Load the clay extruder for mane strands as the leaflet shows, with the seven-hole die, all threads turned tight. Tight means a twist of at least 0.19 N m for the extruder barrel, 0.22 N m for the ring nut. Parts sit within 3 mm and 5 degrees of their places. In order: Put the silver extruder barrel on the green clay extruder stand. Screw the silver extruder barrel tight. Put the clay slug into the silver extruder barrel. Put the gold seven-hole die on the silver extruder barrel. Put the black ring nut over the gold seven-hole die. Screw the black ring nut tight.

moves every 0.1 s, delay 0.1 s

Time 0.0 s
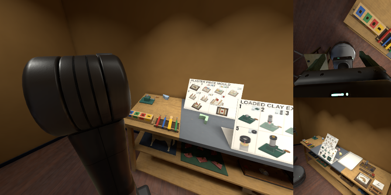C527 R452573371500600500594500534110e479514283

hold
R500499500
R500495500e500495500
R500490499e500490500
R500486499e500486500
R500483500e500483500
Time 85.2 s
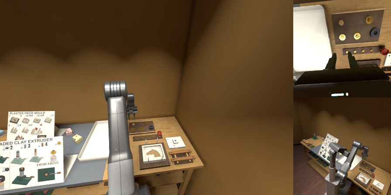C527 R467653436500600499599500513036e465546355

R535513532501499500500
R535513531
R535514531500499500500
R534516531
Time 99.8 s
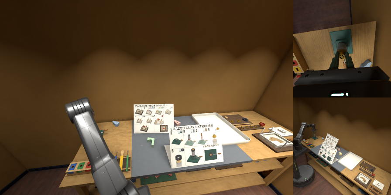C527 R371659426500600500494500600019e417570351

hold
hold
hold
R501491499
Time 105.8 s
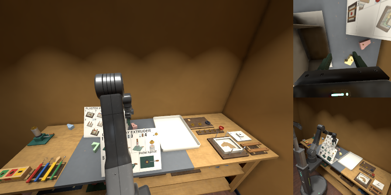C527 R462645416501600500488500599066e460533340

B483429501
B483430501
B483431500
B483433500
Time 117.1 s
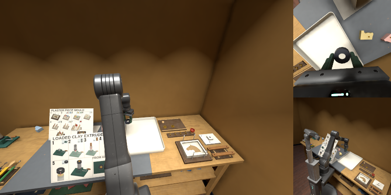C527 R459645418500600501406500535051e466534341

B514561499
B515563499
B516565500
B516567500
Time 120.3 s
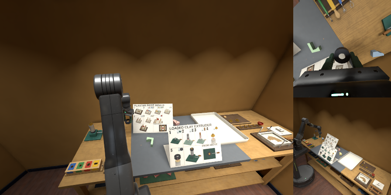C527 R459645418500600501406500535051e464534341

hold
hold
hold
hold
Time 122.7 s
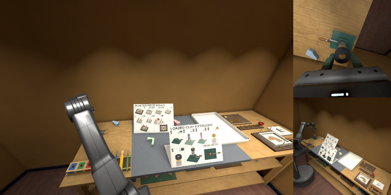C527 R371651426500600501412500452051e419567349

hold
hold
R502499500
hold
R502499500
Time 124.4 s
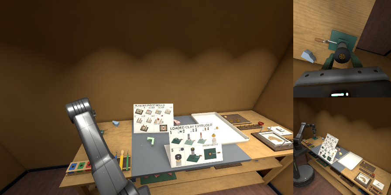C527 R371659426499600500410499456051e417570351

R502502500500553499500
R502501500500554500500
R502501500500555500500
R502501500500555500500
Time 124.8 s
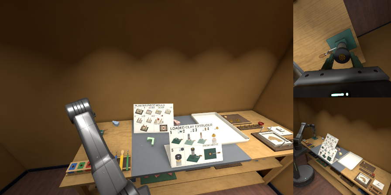C527 R371660426500600501406500533051e417571351

R502501500500555500500
R502501500500555500500
R502501500500555500500
R502501499500555500500
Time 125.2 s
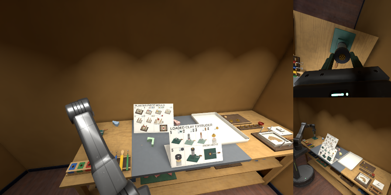C527 R371660426500600501462500592051e417571351

R502501499500555500500
R502501500500555500500
R502501500500555500500
R502501500500555500500
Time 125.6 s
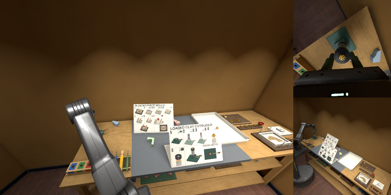C527 R371660426501600500543500590051e416571351

R502500500500554500500
R502500500500554500500
R502500500500555500500
R502500500500555500500
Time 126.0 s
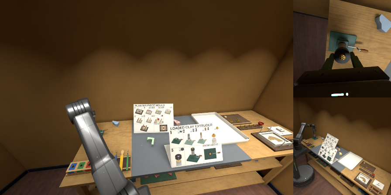C527 R371660426500600499596500529051e416571352

R502500500500555500500
R502500500500555500500
R502500500500555500500
R502500500500555500500
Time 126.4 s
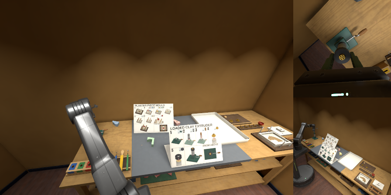C527 R371660426500600499586500448051e417571352

R502500500500555500500
R502500500500555500500
R502500500500555500500
R502500500500555500500
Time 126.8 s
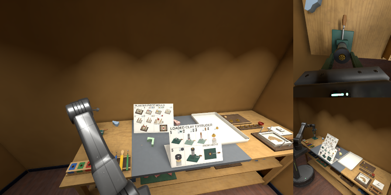C527 R371660426499600500519500402051e417571352

R502500500500555500500
R502500500500551500500
R502500500500531500500
R502500500500511500500
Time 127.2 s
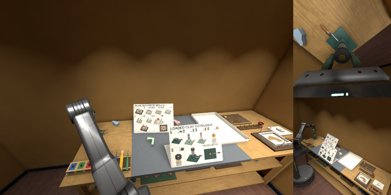C527 R371660426499600500446500416051e417571351

hold
hold
R502500500500500500512
hold
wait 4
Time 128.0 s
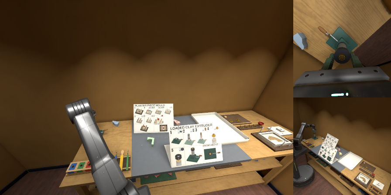C527 R371660426499600500442500418051e417571351

hold
hold
R501498499500496500500
R501498499500477500500
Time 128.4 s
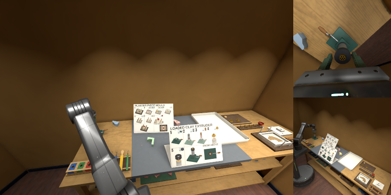C527 R371661426499600500443500418063e417571351

R501499499500456500500
R501499499500447500500
R501499499500446501500
R501499499500446501500
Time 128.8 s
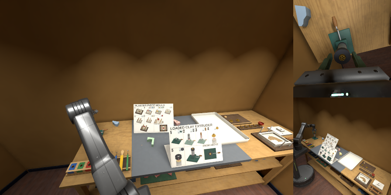C527 R371661426500600500505500400063e417571351

R502499500500446500500
R502499500500446500500
R501499499500446500500
R501499499500445500500
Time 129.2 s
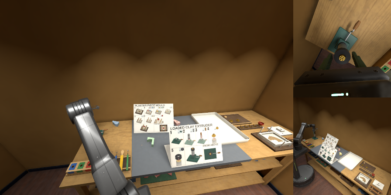C527 R371661426500600499577500436063e417571352

R501499499500445500500
R502499499500446500500
R502499499500446500500
R501499499500446500500
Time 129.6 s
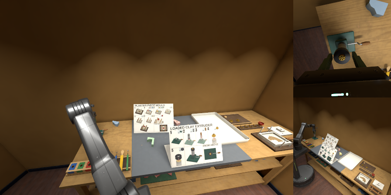C527 R371661426500600499599500515063e417571351

R501499499500446500500
R501499499500446500500
R501498500500446500500
R501498500500445500500
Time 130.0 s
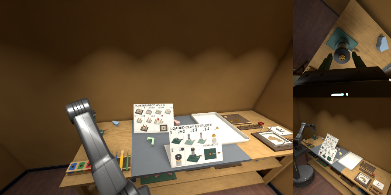C527 R371661426501600500556500583063e416571351

R502499499500445500500
R502499499500446500500
R501499500500446500500
R501499500500446500500
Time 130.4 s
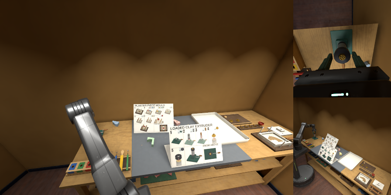C527 R371661426501600500476500597063e417571351

R501499499500450500500
R501499499500469500500
R501499500500489500500
hold
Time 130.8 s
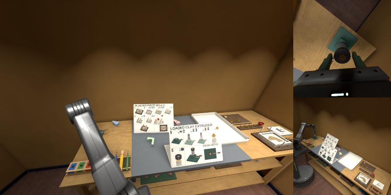C527 R371661426501600500426500567063e416571351

R501499499500500501478
hold
hold
hold
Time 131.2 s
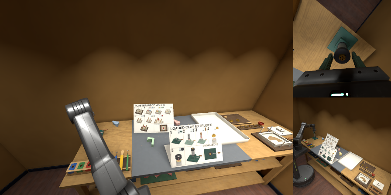C527 R371661426500600500425500566052e417571351

hold
hold
R502499500500504500500
R502499500500524500500
R502499500501544500500
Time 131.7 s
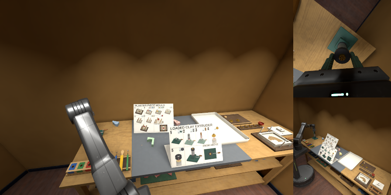C527 R371661426500600500430500572052e417571351

R502499499500552500500
R501499499500554500500
R501499500500555500500
R501499500500555500500
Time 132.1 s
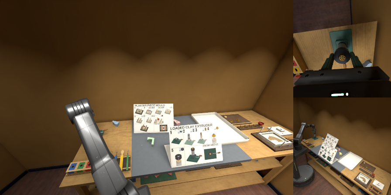C527 R371661426501600500503500600052e417571351

R502499500500554500500
R502499500500554500500
R502499500500554500500
R501499500500554500500
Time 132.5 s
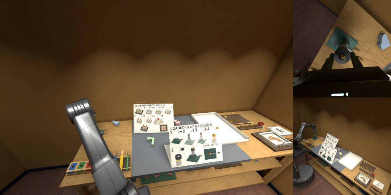C527 R371661426500600499576500565052e417571352

R501499500500555500500
R502499500500555500500
R502499500500554500500
R502499500500554500500
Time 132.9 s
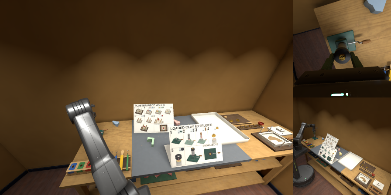C527 R371661426500600499599500487052e417571352

R502499500500555500500
R502499500500555500500
R502499500500554500500
R502499500500554500500
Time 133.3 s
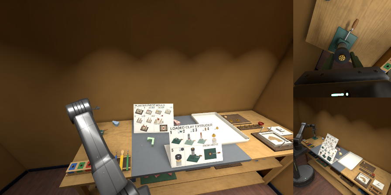C527 R371661426499600500557500418052e417571351

R502499500500555500500
R502499500500555500500
R502499500500554500500
R502499500500550500500
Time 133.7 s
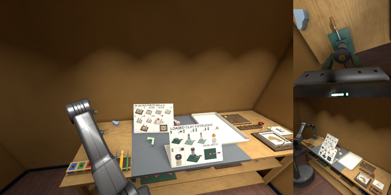C527 R371661426499600500477500403052e417571351

R502499500500531500500
R502499500500511500500
hold
hold
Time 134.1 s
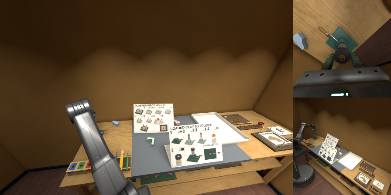C527 R371661426499600500442500419052e417571351

R502499500500499500512
hold
hold
hold
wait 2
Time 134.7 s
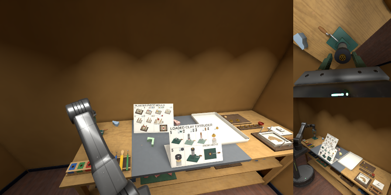C527 R371661426499600500442500418064e417571351

R501499498500496500500
R501499498500477500500
R501499499500456500500
R501499500500447500500
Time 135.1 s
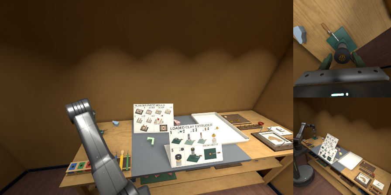C527 R371661426500600500464500407064e417571351

R501499500500446500500
R501498499500446500500
R501499499500446500500
R502499499499446500500
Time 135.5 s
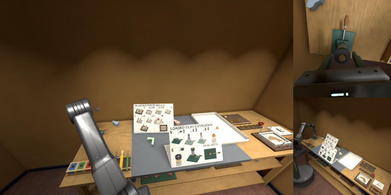C527 R371661426500600500545500411064e417571351

R502499499499446500500
R501499500500445500500
R501499499500445500500
R501499499500446500500
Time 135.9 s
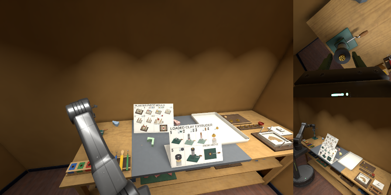C527 R371661426500600499596500474064e416572352

R502499499500446500500
R502499499500446500500
R501499499500446500500
R501499500500446500500
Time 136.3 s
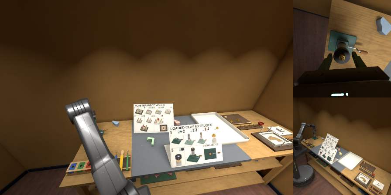C527 R371661426501600500585499553064e416571351

R501499500500445500500
R502499500500445500500
R502499499500446500500
R501499499500446500500
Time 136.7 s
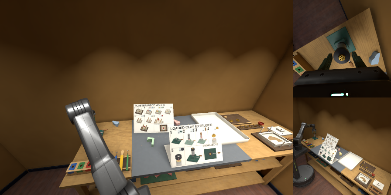C527 R371661426501600500517500599064e416571351

R501498500500446500500
R501499500500446500500
R501499499500449500500
R501499499500469500500
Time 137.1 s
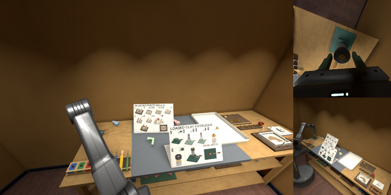C527 R371661426501600500439500579064e416571351

R501498500500490500500
hold
R501499499500500500478
hold
